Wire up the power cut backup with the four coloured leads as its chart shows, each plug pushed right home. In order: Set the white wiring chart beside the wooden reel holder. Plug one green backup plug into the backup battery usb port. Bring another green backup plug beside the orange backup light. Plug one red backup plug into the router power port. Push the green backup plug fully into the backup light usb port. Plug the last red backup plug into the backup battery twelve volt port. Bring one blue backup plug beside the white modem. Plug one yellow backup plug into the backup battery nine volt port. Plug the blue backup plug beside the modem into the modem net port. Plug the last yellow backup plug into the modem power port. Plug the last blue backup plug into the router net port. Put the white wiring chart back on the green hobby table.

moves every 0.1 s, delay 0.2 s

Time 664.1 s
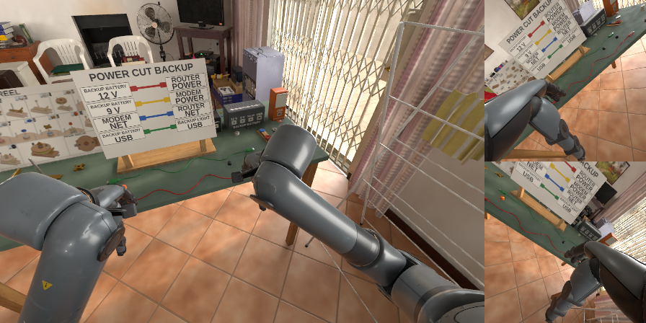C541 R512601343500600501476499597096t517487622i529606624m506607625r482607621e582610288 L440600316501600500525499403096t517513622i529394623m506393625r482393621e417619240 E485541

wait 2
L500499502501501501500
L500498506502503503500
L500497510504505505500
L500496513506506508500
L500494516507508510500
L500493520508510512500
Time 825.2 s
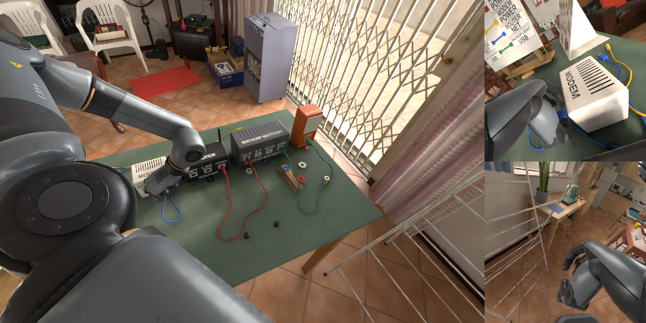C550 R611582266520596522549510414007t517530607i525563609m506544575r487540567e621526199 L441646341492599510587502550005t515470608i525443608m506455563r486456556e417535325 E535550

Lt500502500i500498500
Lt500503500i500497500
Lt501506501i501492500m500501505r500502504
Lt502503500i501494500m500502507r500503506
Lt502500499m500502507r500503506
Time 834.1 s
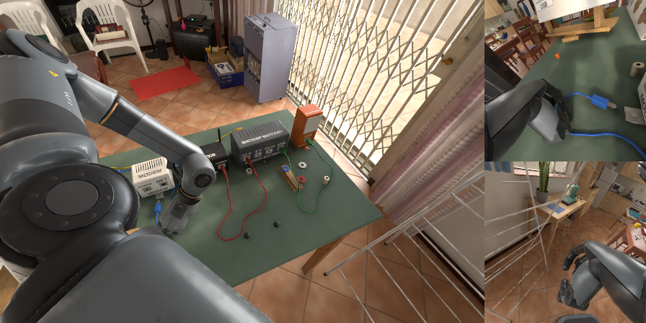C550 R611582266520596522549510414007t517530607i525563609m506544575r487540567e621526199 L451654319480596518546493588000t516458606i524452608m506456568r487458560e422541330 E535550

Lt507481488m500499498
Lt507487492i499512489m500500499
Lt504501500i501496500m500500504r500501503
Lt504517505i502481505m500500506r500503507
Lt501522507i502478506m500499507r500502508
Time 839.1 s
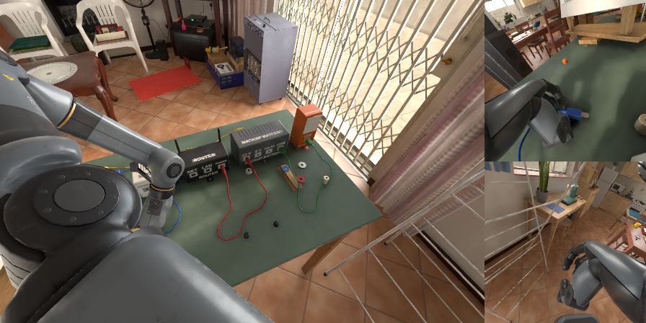C550 R611582266519596522549510414007t517530607i525563609m506544575r487540567e620526199 L434654317473596508513496599005t518469606i525439608m506456573r487460565e411536320 E535550

L499502499501507500500
L499499498501512500500
L499501498500509500500
L499505497
R500500500 Lt500506501i501495501m500500502r500500501
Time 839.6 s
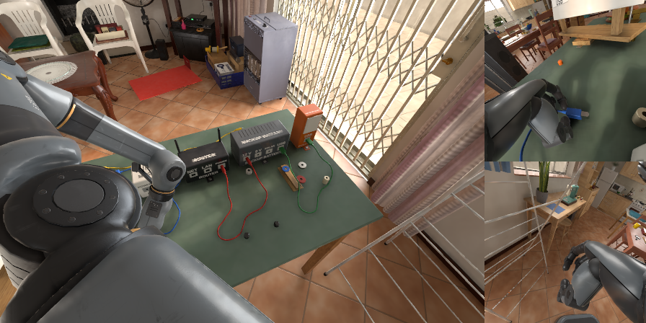C550 R611581266520596522549510414007t517530607i525563609m506544575r487540567e621526198 L434654316474596511523495597004t518468607i525439609m506456573r487460565e411536320 E535550

Lt499507501i500494501
Lt499507502i501492502m500500501r500500501
Lt499506502
L500501500t499506502i501493502
L500486501i501494502
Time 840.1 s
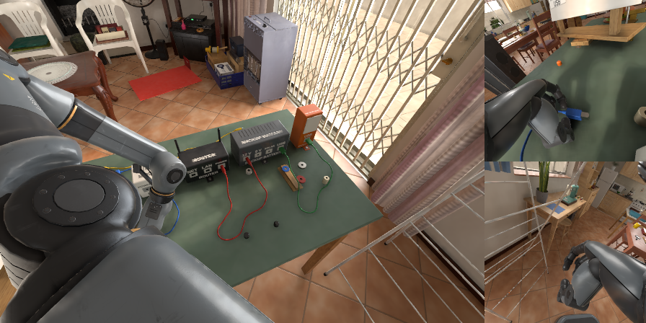C550 R611582266519596522549510414007t517530607i525563609m506544575r487540567e620526199 L433654315474596511524495597009t518472606i526436607m506456575r487460566e411537320 E535550

L499469501i500496502
L500460499t500499500i500502500
L500463498t500497500i500504500
L501478500
L500493501500501501500t500498500
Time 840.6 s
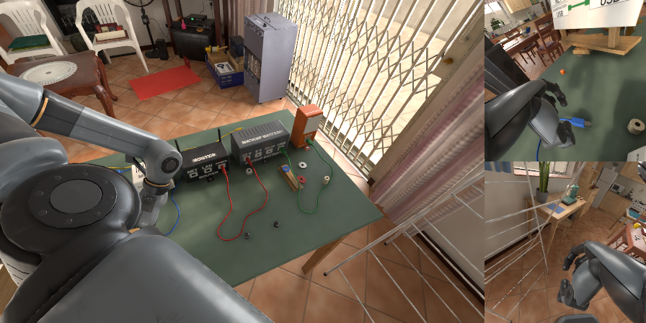C550 R611581266520596522549510414007t517530607i525563609m506544575r487540567e621526199 L433640315475596511524495597014t517475608i526433609m506456575r487460566e404530309 E535550

hold
L500500501
L500501499
L500511498500501500500
L499523498500502500500
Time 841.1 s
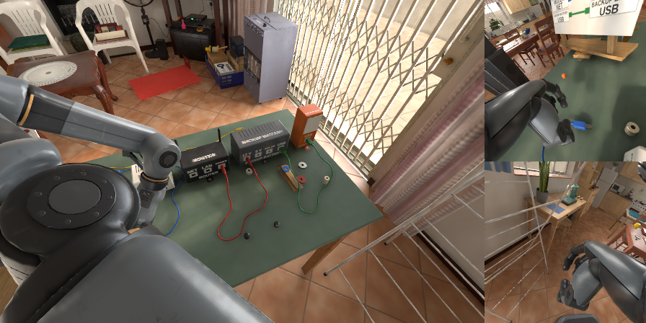C550 R611581266520596522549510414007t517530607i525563609m506544575r487540567e621526199 L433638315474596512525495597012t517473608i526434609m506456575r487460566e404529308 E535550

L500528499500503500500
L500528499500503500500
L499525499
L499521498500501500500
L500517499
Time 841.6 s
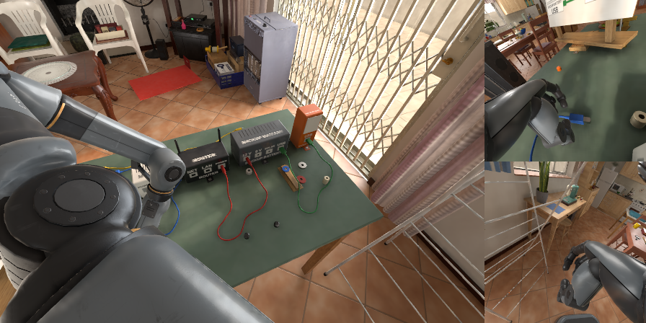C550 R611582266519596522549510414007t517530607i525563609m506544575r487540567e621526198 L433652314474596512529495596012t517473608i526434609m506456575r487460566e410535318 E535550

L500514500
L500514500t499499500i500499501
hold
L498501502499500500500t498498501i500498503
Lt497499502i500498504
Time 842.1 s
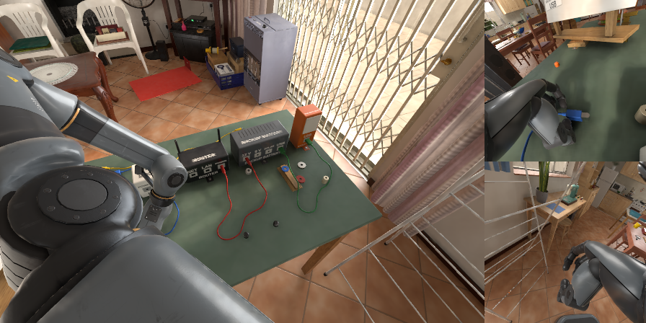C550 R611582266519596522549510414007t517530607i525563609m506544575r487540567e620526200 L433655315474596513529495595011t519473605i526436606m506456575r487460566e411538322 E535550

Lt498500502i500498503
Lt499500502i500498503
hold
Lt499501502
L500501501i500497502
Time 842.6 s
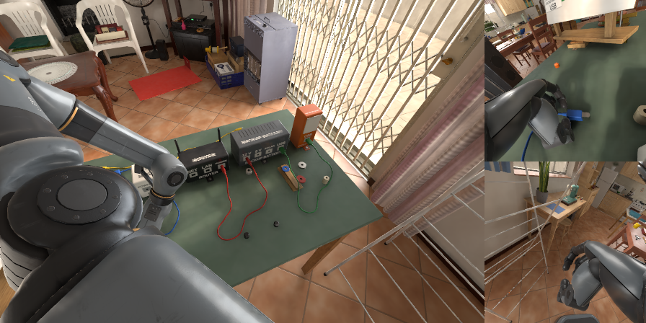C550 R611582266519596522549510414007t517530607i525563609m506544575r487540567e620526199 L433654315473596512529496596010t517472607i526435609m506456575r487460566e411537321 E535550

hold
L499500501
L499499501
Lt499502501
L500500500
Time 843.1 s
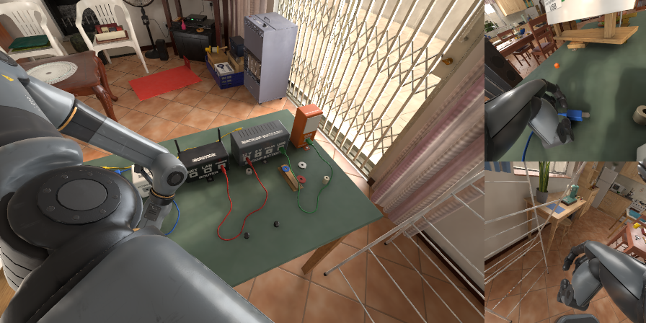C550 R611582266519596522549510414007t517530607i525563609m506544575r487540567e620526199 L433654315473596512529496596011t517472608i526434610m506456575r487460566e411537320 E535550

Li500499500
L500500500501500499500t500502500
L500500500505499494500
L500499500509499490500t500500499i500500499
L499499500511499488500t501499499i500501499
L499499500511499488500
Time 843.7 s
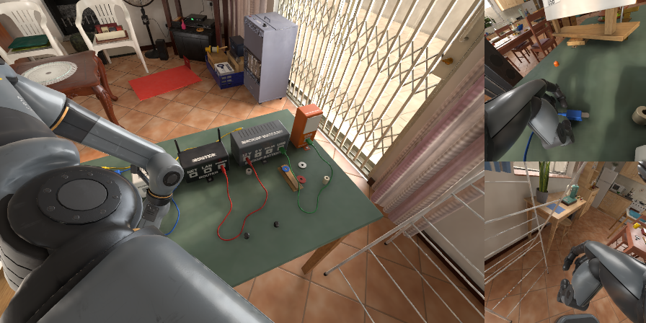C550 R611582266519596522549510414007t517530607i525563609m506544575r487540567e620526199 L433653315481596519528487595013t517474608i526433610m506456575r487460566e407534315 E535550

L499499500510499488500
L500500500509499489500
L501502501506500493500i500500501
L501505501i500500501
hold
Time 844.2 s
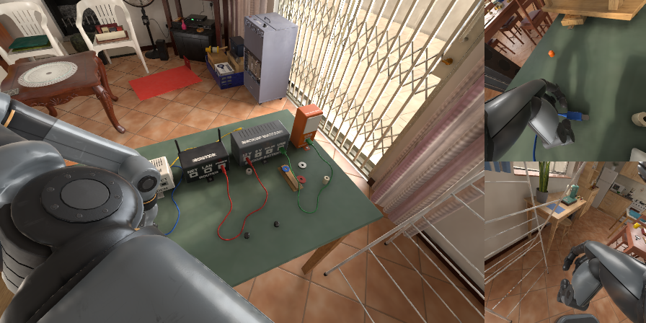C550 R611582266520596522549510414007t517530607i525563609m506544575r487540567e621526199 L433652316498594534522467592011t517473608i526435608m506456575r487460566e402527303 E535550

hold
Li500498502
hold
Lt500497500i500501502
Lt500495500i500503501
Li500504501
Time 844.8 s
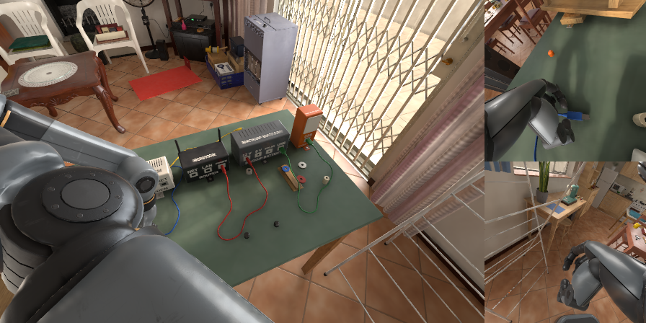C550 R611582266519596522549510414007t517530607i525563609m506544575r487540567e621526199 L433652315498594533523468592010t517473607i526436608m506456575r487460566e402527303 E535550

Lt500497500i500504500
L501505504t500498500i500504501
Li500504501
Lt500498500i500504501
Lt500497500i500504501
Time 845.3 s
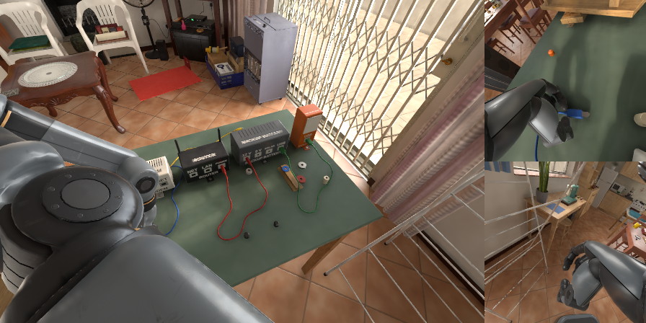C550 R611582266519596522549510414007t517530607i525563609m506544575r487540567e620526199 L433653315499594533522468592002t517468608i525441608m506456575r487460566e402527303 E535550

Lt500496500i500504501
Lt500496500i500504501
Lt500496500i500504500
Lt501495497i500505497
Lt501491495i499508495m500500497r500500498
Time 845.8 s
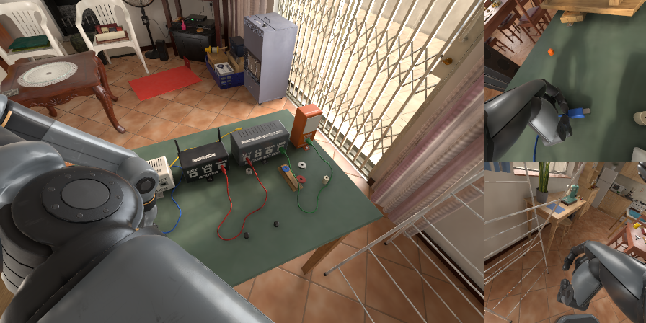C550 R611582266519596522549510414007t517530607i525563609m506544575r487540567e620526199 L433653315499594534522467592000t517464608i524448609m506456575r487460566e402527303 E535550

Lt501493497i499505497r500500497
Lt502493497i500506497m500500497
L500505502t502493497m500500498r500500498
L499506502i499507496m500500498
Lt502492496
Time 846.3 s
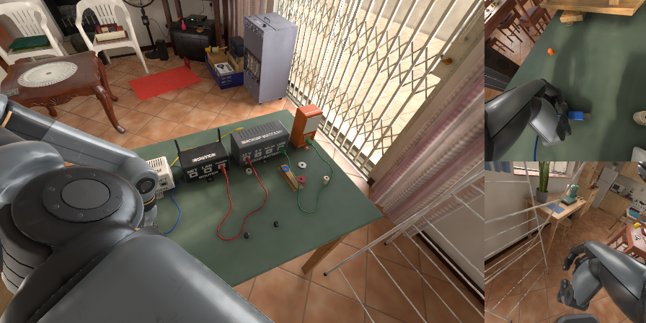C550 R611582266519596522549510414007t517530607i525563609m506544575r487540567e620526199 L433653315499594534522467592000t516463607i524449608m506456572r487460564e402527303 E535550

L500505502500500500500
L500500501499500501500t502490495i499508495m500500499r500499499
L501495500497501504500
L503494497494502508500t503489495i499509494m500500499r500500499
L504494495490502512500
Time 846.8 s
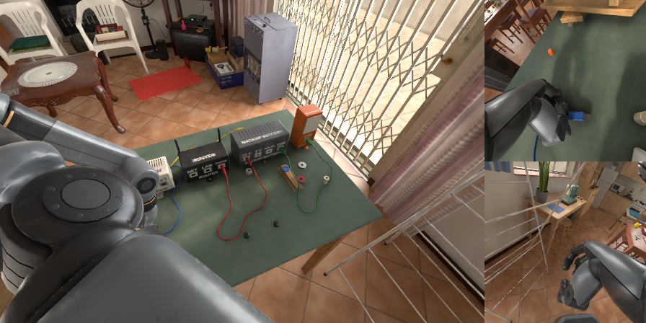C550 R611582266520596522549510414007t517530607i525563609m506544575r487540567e621526199 L433653315497595532523469592000t516463607i524449609m506456570r487459562e402528304 E535550

L504496495489502514500t503488494i499510493m500500499r500500499
L505497495489503514500
L505498495489503514500t504487494i499512492
L504499494489503514500t504489495i499510493r500500499
L504500494489503514500t503492496i499508495e526518531
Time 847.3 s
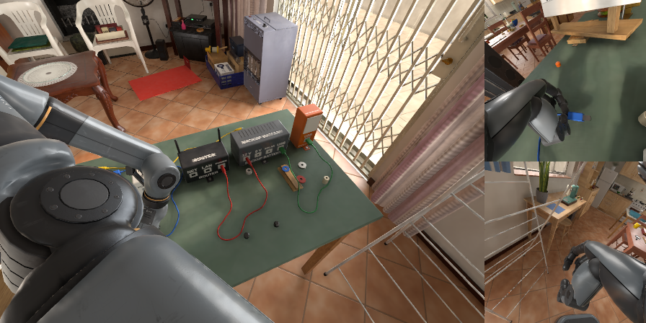C550 R611582266520596522549510414007t517530607i525563609m506544575r487540567e620526199 L435650312477596516532492594000t515462607i524449609m506456568r487459561e409535317 E535550

L505500493489503515500t503495498i500505497r500500501e528520530
L505499494489503515500t503497499i500504498m500500501
L504500493489503515500
L504501493490503514500t502495498m500500502r500500502
L504503493490503514500i500505497
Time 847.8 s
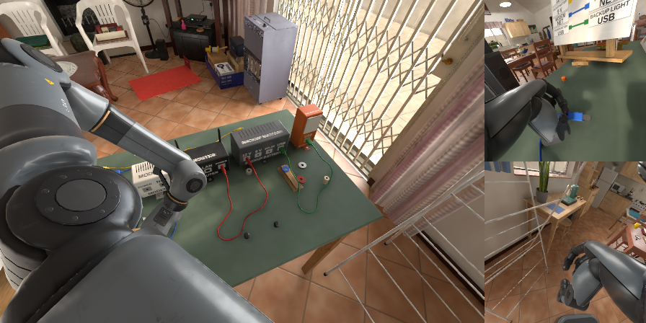C550 R611582266519596522549510414007t517530607i525563609m506544575r487540567e620526199 L436649308452588499536521591000t516463608i524449609m506456569r487459562e423546331 E535550

L504505495490503515500
L503506496491503514500t502493497i499507496
L502504498495502508500
Lt502492496i499508495r500500499
L499503499t502491495i499509494m500500499
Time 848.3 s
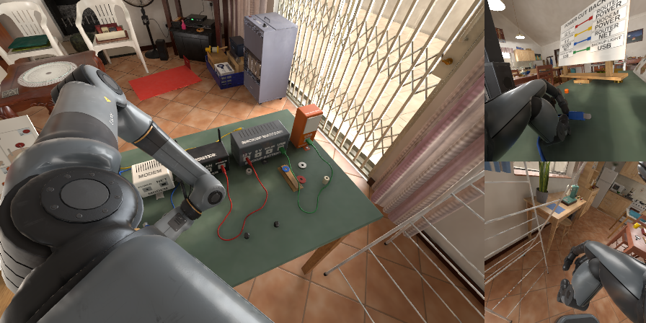C550 R611582266519596522549510414007t517530607i525563609m506544575r487540567e620526199 L438650305431571488532545584000t517462608i524448610m506456570r487459563e436559337 E535550

hold
L499503499499500500500
Lt502496497i500503496m500500501r500501501
Lt501505500i501493499m500500504r500501503
Lt500510500i501487500m500500505r500501504
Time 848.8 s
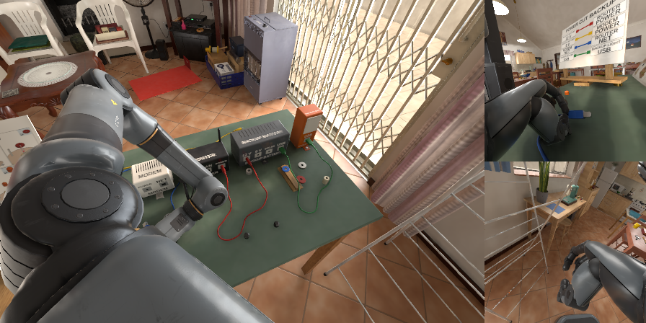C550 R611582266519596522549510414007t517530607i525563609m506544575r487540567e620526199 L438650305430571488531545584000t517462608i524448609m506456570r487459563e436559338 E535550

Lt500512501i501487501
Lt499514502
Lt498514502i500497500
Lt497514503
Lt497514502
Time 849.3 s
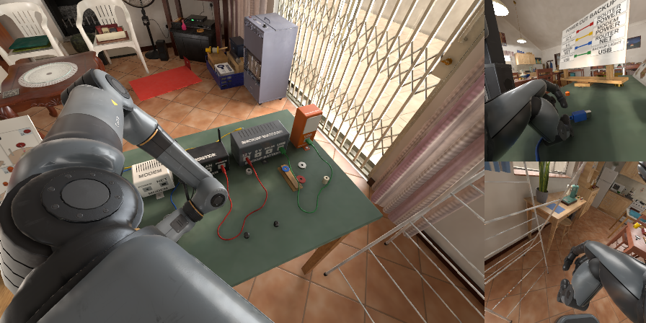C550 R611582266519596522549510414007t517530607i525563609m506544575r487540567e620526199 L438650304430571488532545583005t520467606i526434609m506456575r487460566e436559338 E535550

L499504504t496515503
L499502504500500499500t496515503
L499500504502499496500t495515503
L499497503504498493500
L499496501507497489500t496508500
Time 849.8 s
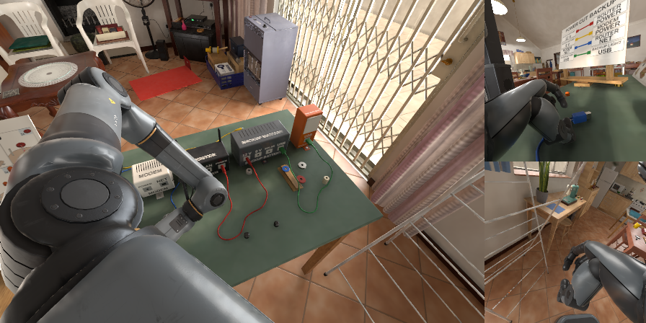C550 R611582266519596522549510414007t517530607i525563609m506544575r487540567e620526199 L438649304432573490533543584015t518476608i526434609m506456575r487460566e434557337 E535550

L499495498509497486500t499500499
L500494497510497485500t501492500
L501495497510497485500t502491500
L501497498511497485500t502492500
L501498498511498485500t501496499
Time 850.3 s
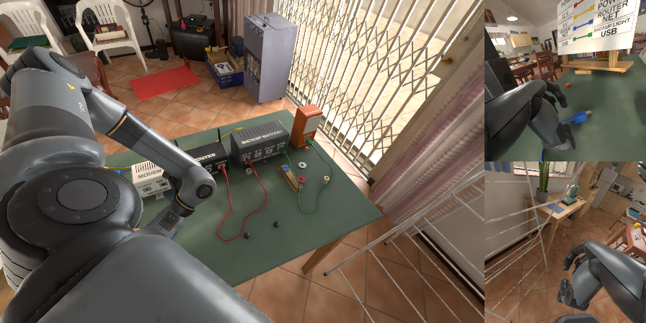C550 R611582266520596522549510414007t517530607i525563609m506544575r487540567e621526199 L438647304453588500536520591016t516477608i526434609m506456575r487460566e421544330 E535550

L501498498511498485500
L502498497509497486500
L501498498505498492500
hold
hold
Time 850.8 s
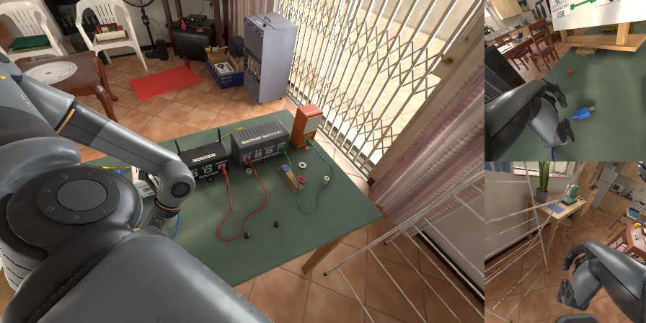C550 R611582266520596522549510414007t517530607i525563609m506544575r487540567e621526199 L440646304475596514534495594012t517473607i526434609m506456575r487460566e409535318 E535550

L500501500500500500500
hold
L500500499
L499500500500499500500
L498502501498493502500
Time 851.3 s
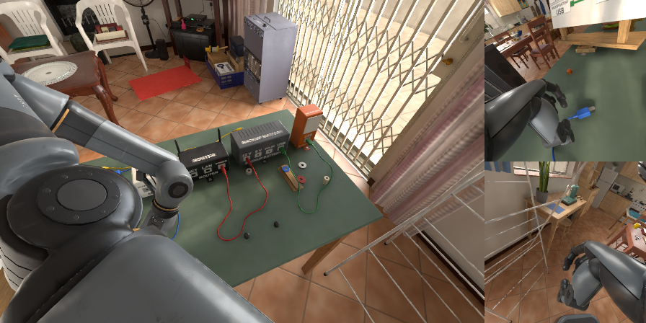C550 R611582266520596522549510414007t517530607i525563609m506544575r487540567e621526199 L440647303475596514534495594012t517473607i526434609m506456575r487460566e409535318 E535550

L496504502496487504500
L495505502496485504500
L495506502496485504500
L495506501495485504500
L496507501495485503500
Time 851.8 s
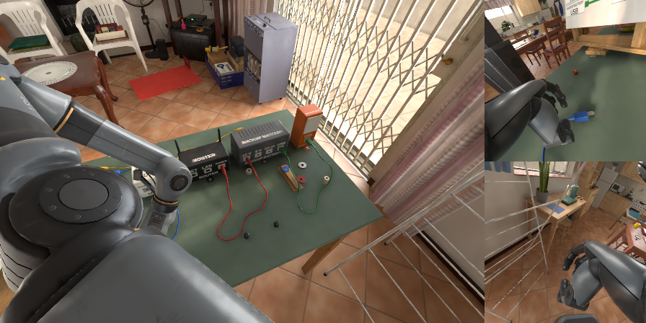C550 R611582266520596522549510414007t517530607i525563609m506544575r487540567e621526199 L438649304467594502514502599012t517473607i526434609m506456575r487460566e410536319 E535550

L497507502495485502500
L498508502495486502500
L498510501497491502500
L498511500499496501500
hold
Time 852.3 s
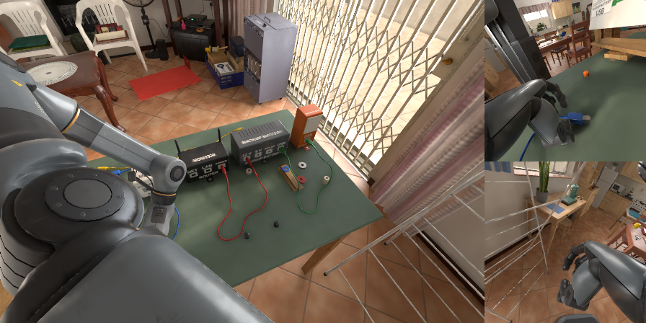C550 R611582266520596522549510414007t517530607i525563609m506544575r487540567e621526199 L436653304464592486488511599012t517473607i526434609m506456575r487460566e412540321 E535550

hold
L499503499t499501502
hold
Lt499500502i500504500
Lt499497502i499505500
Li500505500
